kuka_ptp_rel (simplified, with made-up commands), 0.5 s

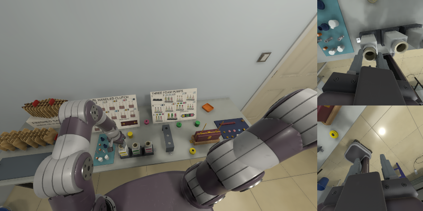R joints 80 9 20 119 0 32 -40, 112 -493 302, 0 0 -100, -64 -76 0, 53. L joints -5 34 32 96 10 20 -29, 417 145 152, -3 -6 -100, -41 -91 6, 38. Torso joints 814. Base. Camera 19 -21 910, 67 -16 -72, -24 -97 0

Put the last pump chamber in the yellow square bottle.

L: PTP_REL {A1 -0.12, A2 1.19, A3 0.45, A4 -0.83, A5 0.47, A6 -0.80, A7 -0.38}
L: GRIP(34.5)
